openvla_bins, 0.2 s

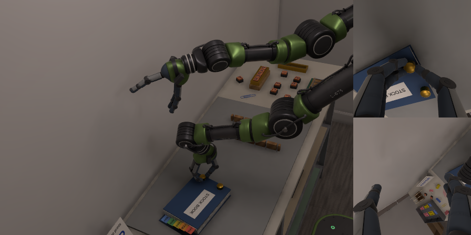R -71 -61 1298, -61 67 43, 77 36 53, 126, tips 0 -75 145, 12 74 147, -12 74 146. L 105 224 1584, 1 79 61, 95 -20 25, 13, tips 0 13 143, 12 -18 146, -12 -16 146. Base. Camera 1243, -10 -77 -63

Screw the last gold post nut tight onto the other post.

128 128 128 128 128 128 255 128 128 128 128 128 128 128 128 128 128 130 126 135 184 176 0 128 128 128 128 128 128 128 128 128 128 128 128
